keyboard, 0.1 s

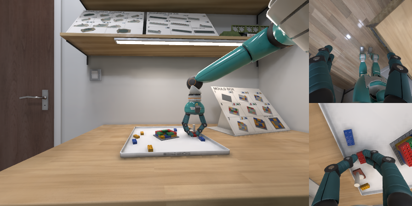R 188 140 488, -1 100 0, -99 -1 15, 15, tips 0 -15 146, 12 13 147, -12 21 146. L -377 -58 59, 0 100 0, 70 0 72, 126, tips 0 75 145, 12 -74 147, -12 -74 147. Base. Head -46 0. Camera 161, 0 0 100, 100 0 0

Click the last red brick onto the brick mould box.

R> x15 index 0 -1 0
